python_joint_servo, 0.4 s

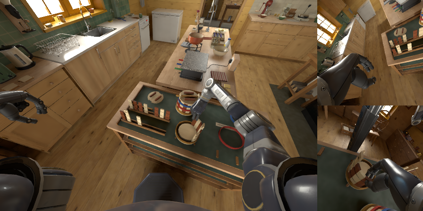R joints 31 65 -73 36 89 -106 -130, 496 -259 149, -4 -2 -100, -73 69 2, 9, tips 16 34 124, 25 58 125, 7 59 125, -10 43 56, -22 41 51. L joints -85 -67 147 114 82 -112 2, 313 434 453, 0 0 -100, -100 0 0, 23, tips 15 -28 124, 24 -66 125, 6 -65 125, -10 -40 66, -21 -39 59. Torso joints 756. Base. Head 0 52. Camera 109 1 771, 62 0 -78, 0 -100 0
right.servo_j([0.539, 1.127, -1.277, 0.637, 1.546, -1.852, -2.270])
right.gripper.move(0.009)
right.move_thumb(0.016, 0.034, 0.124)
right.move_index(0.025, 0.058, 0.125)
right.move_middle(0.007, 0.059, 0.125)
right.move_ring(-0.010, 0.043, 0.056)
right.move_little(-0.022, 0.041, 0.051)
left.servo_j([-1.490, -1.163, 2.557, 1.988, 1.432, -1.963, 0.032])
left.gripper.move(0.023)
left.move_thumb(0.015, -0.028, 0.124)
left.move_index(0.024, -0.066, 0.125)
left.move_middle(0.006, -0.065, 0.125)
left.move_ring(-0.010, -0.040, 0.066)
left.move_little(-0.021, -0.039, 0.059)
torso.move(0.756)
base.move(0.000, 0.000, 0.000)
head.move(0.002, 0.900)

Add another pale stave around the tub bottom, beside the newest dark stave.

right.servo_j([0.659, 1.068, -1.227, 0.941, 1.604, -1.700, -1.755])
right.gripper.move(0.023)
right.move_thumb(0.016, 0.027, 0.124)
right.move_index(0.024, 0.065, 0.125)
right.move_middle(0.007, 0.066, 0.125)
right.move_ring(-0.010, 0.041, 0.064)
right.move_little(-0.021, 0.039, 0.058)
left.servo_j([-1.490, -1.165, 2.558, 1.986, 1.433, -1.963, 0.032])
left.move_index(0.023, -0.066, 0.126)
left.move_little(-0.021, -0.039, 0.060)
